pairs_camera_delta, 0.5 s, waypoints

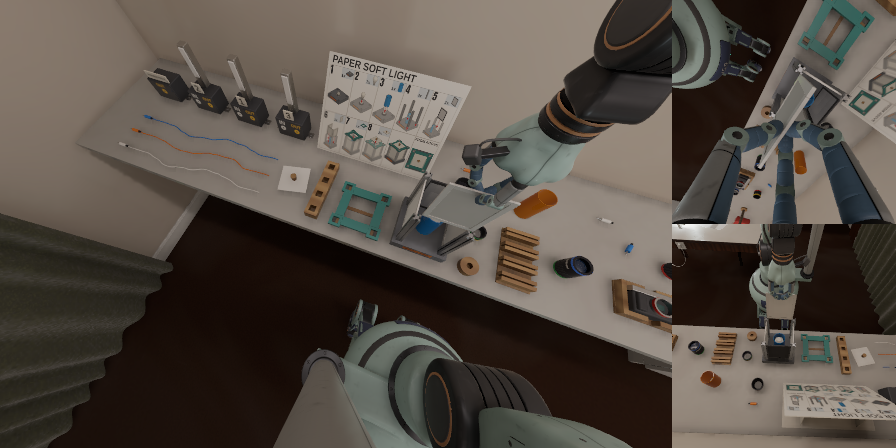R 258 -53 391, -1 39 92, 37 -85 37, 1, tips 0 -9 147, 6 6 146, -5 6 146. Base. Camera 702, 0 -36 -93

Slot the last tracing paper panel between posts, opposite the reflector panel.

position x=-3 y=+6 z=+6 grip=-1 thumb thumb_x=+0 thumb_y=+12 thumb_z=-7 index index_x=-12 index_y=-9 index_z=-8 middle middle_x=+12 middle_y=-9 middle_z=-9 | base forward=+0 left=+0 turn_left=+0.0
